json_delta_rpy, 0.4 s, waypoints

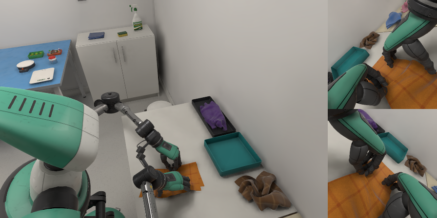R 478 -28 16, 0 6 -100, 98 19 1, 96, tips 15 -10 123, 21 98 126, 4 104 125, -13 98 122, -28 99 105. L 497 61 20, -1 -13 -99, -86 50 -6, 0, tips 17 -47 122, 23 -58 126, 5 -56 125, -13 -51 121, -27 -54 109. Base. Camera 374 -477 802, 16 76 -63, 97 -24 -5

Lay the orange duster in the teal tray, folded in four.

{"right": {"position": {"x": 0.4, "y": 0.0, "z": -0.2}, "grip": 0.52, "thumb": {"thumb_x": 1.1, "thumb_y": 35.3, "thumb_z": 2.7}, "index": {"index_x": 0.0, "index_y": -15.5, "index_z": 1.5}, "middle": {"middle_x": -0.1, "middle_y": -11.3, "middle_z": 1.4}, "ring": {"ring_x": 0.0, "ring_y": -4.0, "ring_z": 0.0}, "little": {"little_x": 0.1, "little_y": -2.3, "little_z": 1.6}}, "left": {"position": {"x": 0.1, "y": 0.1, "z": -0.1}, "rotation": {"roll": 0.0, "pitch": 0.0, "yaw": 0.8}, "thumb": {"thumb_x": 1.7, "thumb_y": -18.5, "thumb_z": -9.3}, "index": {"index_x": -2.5, "index_y": 15.4, "index_z": -6.1}, "middle": {"middle_x": -0.4, "middle_y": 5.5, "middle_z": -2.5}, "ring": {"ring_x": 0.0, "ring_y": -0.8, "ring_z": 0.0}, "little": {"little_x": 0.1, "little_y": -0.9, "little_z": 0.0}}, "base": {"forward": 0.1, "left": -0.6, "turn_left": 0.0}}
